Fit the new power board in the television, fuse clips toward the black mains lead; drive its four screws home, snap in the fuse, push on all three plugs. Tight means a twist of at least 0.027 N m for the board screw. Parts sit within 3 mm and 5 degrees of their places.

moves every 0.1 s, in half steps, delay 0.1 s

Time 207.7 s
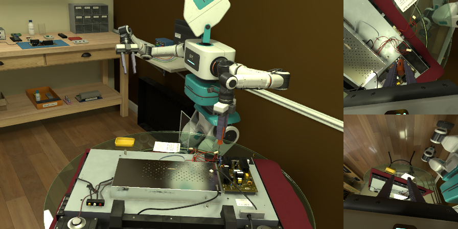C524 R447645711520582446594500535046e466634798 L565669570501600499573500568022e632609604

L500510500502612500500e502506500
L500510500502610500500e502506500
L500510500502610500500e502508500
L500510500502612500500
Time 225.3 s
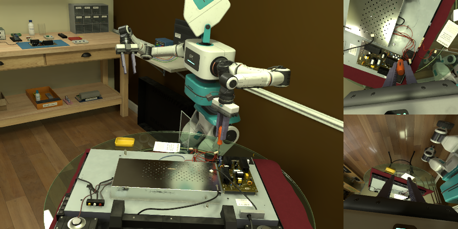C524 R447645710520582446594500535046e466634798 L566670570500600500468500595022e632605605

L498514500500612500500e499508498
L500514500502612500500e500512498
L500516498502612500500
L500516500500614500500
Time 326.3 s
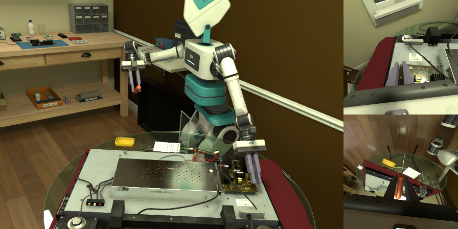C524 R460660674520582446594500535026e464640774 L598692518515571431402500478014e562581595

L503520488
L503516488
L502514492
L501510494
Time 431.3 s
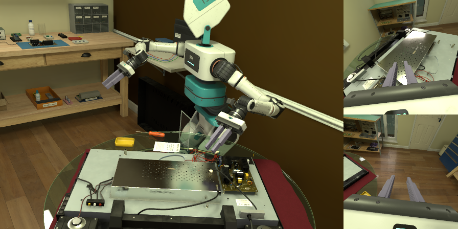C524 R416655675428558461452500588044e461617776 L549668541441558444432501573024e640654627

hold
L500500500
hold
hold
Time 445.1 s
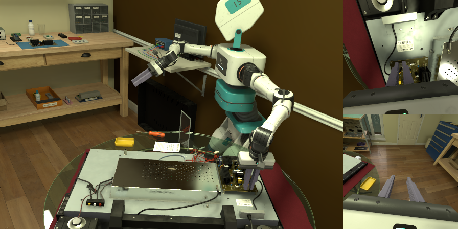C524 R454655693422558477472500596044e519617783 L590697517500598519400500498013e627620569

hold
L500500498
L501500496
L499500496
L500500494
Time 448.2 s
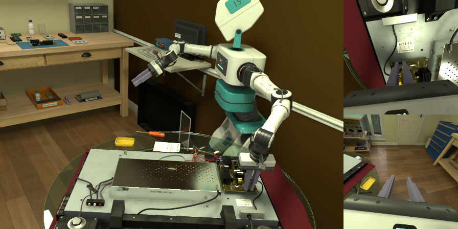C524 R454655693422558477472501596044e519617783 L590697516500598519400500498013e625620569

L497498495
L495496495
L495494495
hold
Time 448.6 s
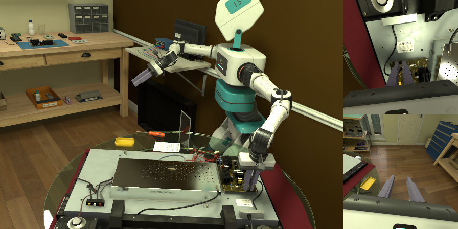C524 R454654693422558477472500596044e519617783 L589697516500598520400501498013e624620569

L500502494
L500508494
L500510494
L500512494
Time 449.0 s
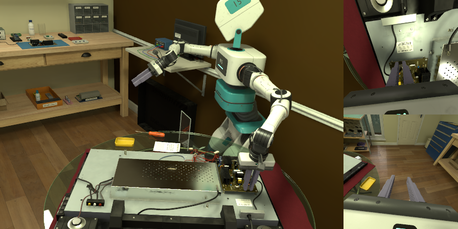C524 R454654693422558477472501596044e519617783 L589697516500598520400500498013e624620569

hold
hold
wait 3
L501504494
L505502495
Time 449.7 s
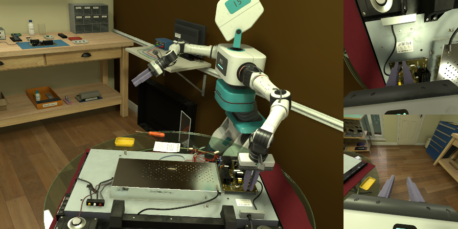C524 R454655693422558477472501596044e519618783 L589697516500598520400500498013e624620569

L506498493
L508496494
L505496495
hold
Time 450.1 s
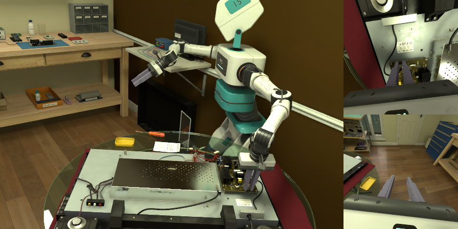C524 R454655693422558477472501596044e519617783 L590697516500598520400500498013e625620569

L501502494
L501506494
L501510494
L501512494
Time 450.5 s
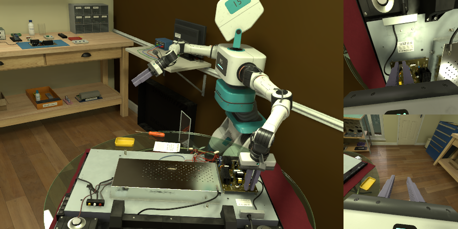C524 R454654693422558477472501596044e519617783 L590697516500598520400500498013e625620569

hold
hold
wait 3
L500504494
L495502495
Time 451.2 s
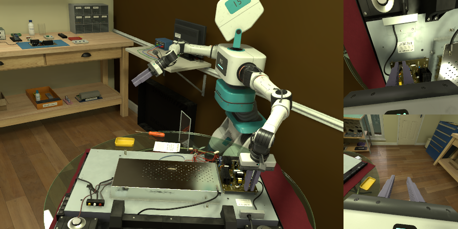C524 R454655693422558477472501596044e519617783 L590697516500598520400500498013e625620569

L493498494
L491494494
hold
hold
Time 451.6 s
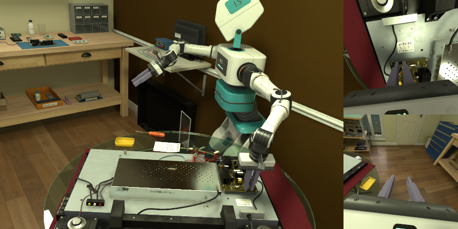C524 R454655693422558477472501596044e519617783 L589697516500598520400501498013e624620569

L498502493
L498506493
L498510493
L498512493
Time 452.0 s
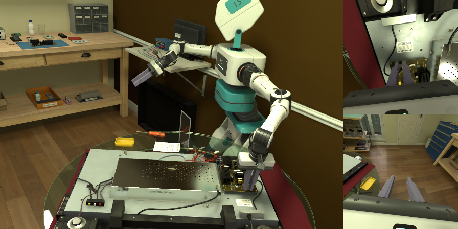C524 R454654693422558477472501596044e519617783 L589697516500598520400500498013e624620568

hold
hold
hold
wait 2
L501502496
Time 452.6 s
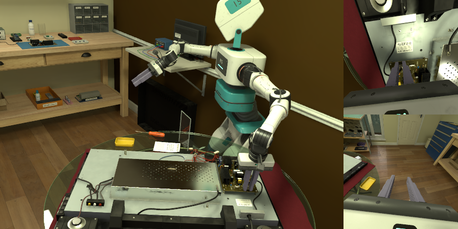C524 R454655693422558477472501596044e519617783 L589697516500598520400501498013e623620568

L500496498
L502488500
L502480500
L502478500e509504504
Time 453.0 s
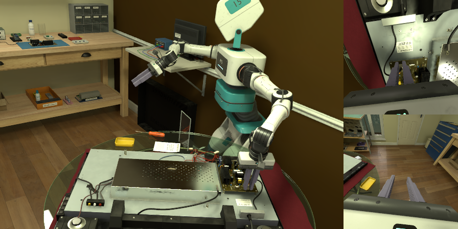C524 R454654693422558477472500596044e519617783 L589695516500598518400500498013e626620569

L503478503e507504504
L502486500e503502503
Le498500501
hold
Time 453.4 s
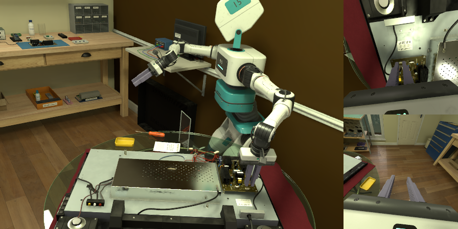C524 R454654693422558477472500596044e519618783 L590692517500598519400500498013e627621569

hold
hold
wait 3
L500508502500498502500
L500516502
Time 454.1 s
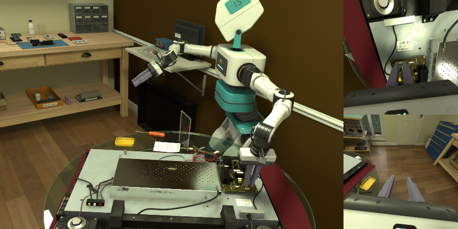C524 R454655693422558477472500596044e519618783 L589693517499598519400500498013e627621569

L502518500500498502500
L500514500
L500512500
L500510500
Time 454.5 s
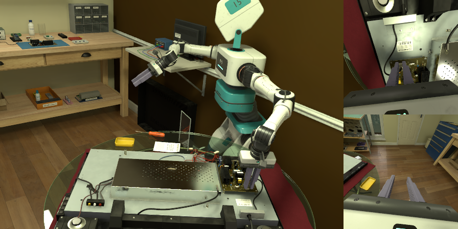C524 R454655693422558477472500596044e519618783 L590696517498598518400499497013e628621569

L500506498
hold
L500500500
hold
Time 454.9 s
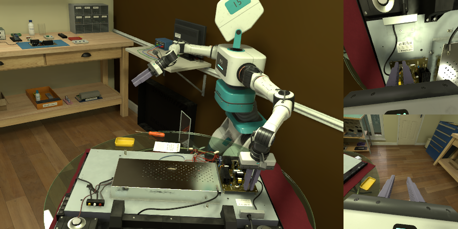C524 R454655693422558477472500596044e519618783 L590697517498598518400499497013e628621569

hold
L500498498
L501498496
L499502496
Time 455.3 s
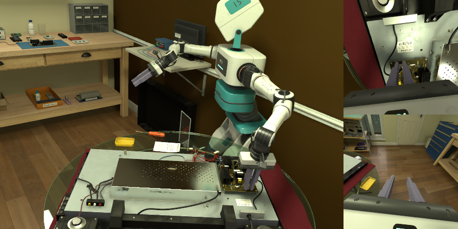C524 R454655693422558477472500596044e519618783 L590697516498598518400499497013e627621569

L499506498
L500506498
L500508498
L500508498
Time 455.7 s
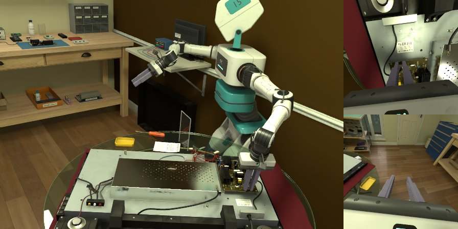C524 R454654693422558477472501596044e519618783 L589697516498598519400499497013e627621569

L500508498
L500510498
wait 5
L500512498
L500514498
L502516499
hold
hold
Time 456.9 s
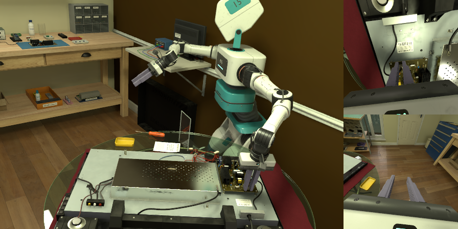C524 R454655693422558477472501596044e519618783 L589698516498598519400499497013e626621569

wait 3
L500512498
L500508498
L500504500
L500500500
L500496500
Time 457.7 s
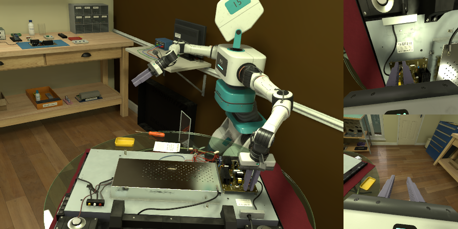C524 R454655693422558477472501596044e519618783 L589697516498598518400499497013e627621569

L500494500
L500494500
hold
hold
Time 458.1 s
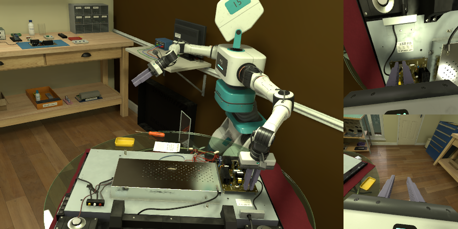C524 R454654693422558477472500596044e519618783 L589696516498598518400499497013e627621569

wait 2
L500504500
L502508500
L502508500
L500508500
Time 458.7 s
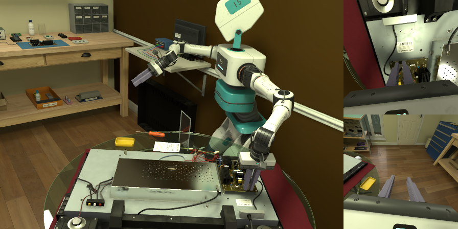C524 R454654693422558477472500596044e519618783 L590697517498598518400499497013e627621569

L500508500
L500512500
L500514500
L500516498
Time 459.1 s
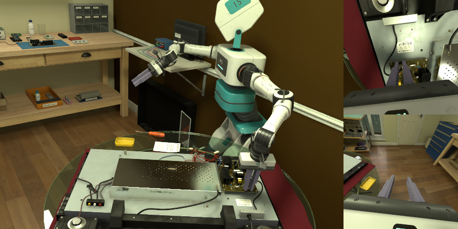C524 R454654693422558477472501596044e519618783 L590697517498598518400499497013e627621569

hold
hold
hold
L500516500
hold
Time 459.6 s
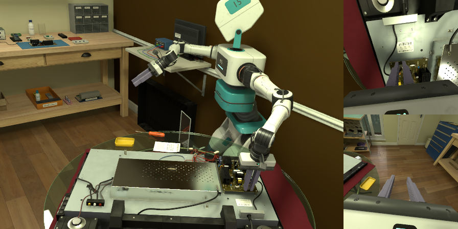C524 R454655693422558477472501596044e519618783 L590698517498598518400499497013e626621569

hold
L500518498
L500520498
L500522498
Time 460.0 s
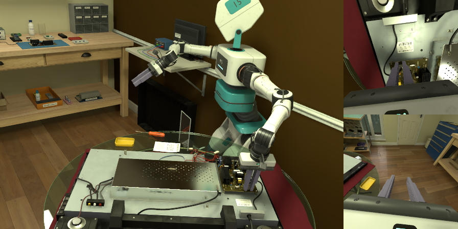C524 R454654693422558477472501596044e519618783 L590698517498598519400499497013e626621569

L500524498
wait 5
L500520498
L500516500
L500512500
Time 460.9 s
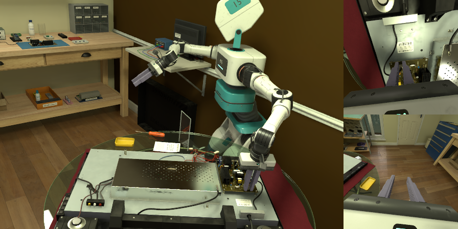C524 R454655693422558477472501596044e519618783 L590698517498598519400499497013e626621569

L500508500
L500504500
L500500500
hold
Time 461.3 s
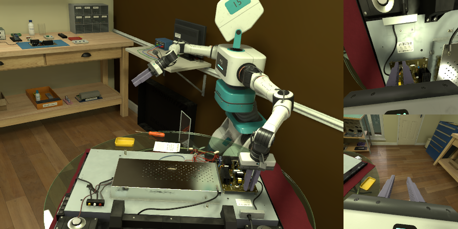C524 R454654693422558477472500596044e519618783 L590697516498598518400499497013e627621569

L500500500
hold
hold
L500498500
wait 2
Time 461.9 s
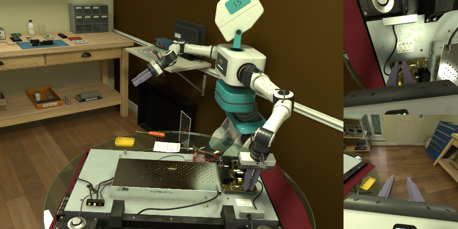C524 R454654693422558477472500596044e519618783 L590697516498598518400499497013e627621569

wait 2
L500496500
L500490500
L500488502
L500490502
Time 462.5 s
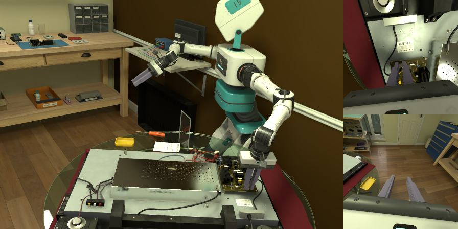C524 R454654693422558477472500596044e519618783 L590695517498598518400499497013e628621569

hold
hold
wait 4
L500502498
L500504498
